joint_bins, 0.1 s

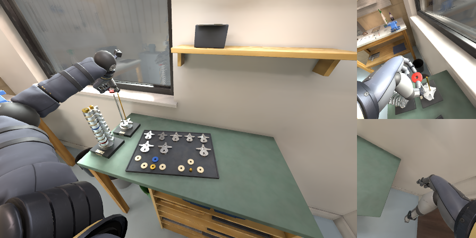R joints -13 121 20 110 99 -52 36, 515 -359 279, 0 0 -100, 100 0 0, 96, tips 15 -12 123, 21 106 124, 4 106 125, -13 107 122, -28 104 102. L joints 135 82 -117 88 -128 100 -73, 472 665 287, 36 10 -93, 26 -97 0, 15, tips 17 -26 107, 18 -67 108, 6 -45 63, -10 -43 56, -22 -42 51. Torso joints 647. Base. Head 30 36. Camera 125 44 554, 69 41 -59, 51 -86 0

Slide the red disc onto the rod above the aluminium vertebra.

128 128 128 128 128 128 128 255 128 128 128 128 128 128 128 128 128 128 128 128 128 128 128 128 128 128 128 128 128 128 0 128 128 128 128 128 128 128 128 128 128 128 128 128 128 128 128 128 128 128 128 128
